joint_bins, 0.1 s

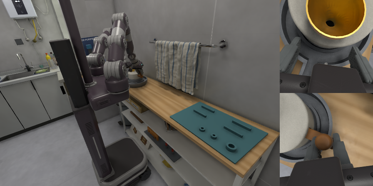R joints -48 39 -5 118 78 -8 -64, 412 149 145, 43 26 -86, 53 -85 1, 26. L joints 40 45 12 92 -145 -57 30, 406 343 93, 7 -57 -82, -99 -12 0, 94. Torso joints 664. Base. Camera -171 -858 529, 43 78 -45, 85 -52 -11

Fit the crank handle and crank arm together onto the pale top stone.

128 128 128 128 128 128 128 45 128 128 128 128 128 128 128 255 128 128 128 128
